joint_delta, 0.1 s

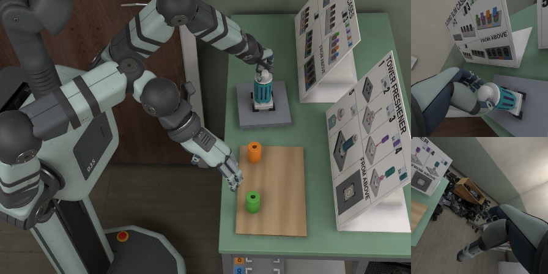R joints 162 7 58 90 69 -34 -6, 473 -59 1288, 0 0 -100, 99 -15 0, 81, tips 13 -10 103, 18 89 104, 3 90 105, -11 90 102. L joints 143 5 -33 117 13 -6 51, 401 500 1012, 0 0 -100, -16 -99 0, 42, tips 13 -12 105, 17 -67 105, 3 -67 105, -11 -67 102. Torso joints 764. Base. Camera 733 -627 2165, -28 57 -78, 93 36 -7

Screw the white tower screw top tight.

L441496543390600276729501t500500500i500500500m500500500r500499500 B500500500
